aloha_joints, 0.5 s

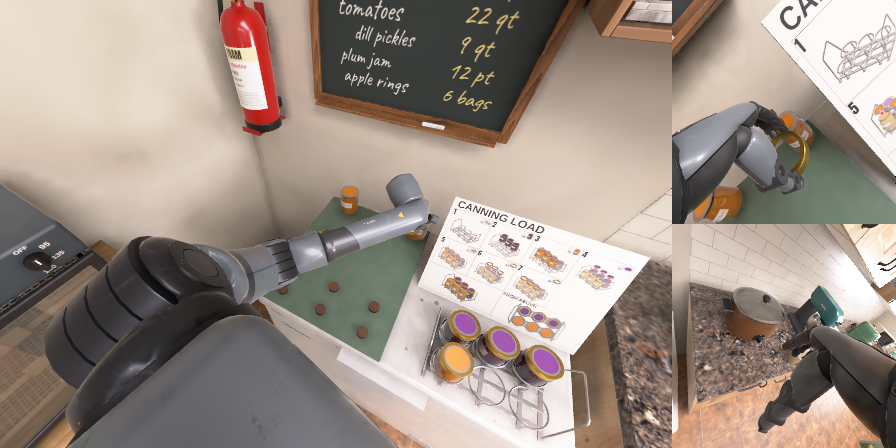R joints 75 134 -76 115 -90 57 -140, 429 -499 443, 2 -1 -100, 82 -57 2, 96, tips 17 -13 122, 29 106 123, 6 107 125, -18 107 121. L joints 27 26 -28 82 15 -64 35, 673 216 137, -1 1 -100, -100 -4 1, 66, tips 17 -5 124, 27 -87 125, 6 -88 124, -13 -42 57. Torso joints 838. Base. Camera 110 51 740, 51 43 -75, 65 -76 0
[0.478, 0.457, -0.489, 1.429, 0.262, -1.112, 0.615, 0.69, 0.017, -0.005, 0.124, 0.027, -0.087, 0.125, 0.006, -0.088, 0.124, -0.013, -0.042, 0.057, 1.310, 2.344, -1.328, 2.006, -1.575, 0.995, -2.436, 1.00, 0.017, -0.013, 0.122, 0.029, 0.106, 0.123, 0.006, 0.107, 0.125, -0.018, 0.107, 0.121, 0.838, 0.000, 0.000, 0.000]

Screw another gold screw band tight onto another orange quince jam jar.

[0.757, 0.466, -0.471, 1.061, 0.509, -1.005, 0.333, 0.53, 0.018, -0.021, 0.122, 0.026, -0.079, 0.125, 0.006, -0.080, 0.123, -0.013, -0.042, 0.057, 1.311, 2.345, -1.329, 2.006, -1.573, 0.995, -2.438, 1.00, 0.017, -0.013, 0.122, 0.029, 0.106, 0.124, 0.006, 0.107, 0.125, -0.018, 0.107, 0.121, 0.838, 0.000, 0.000, 0.000]
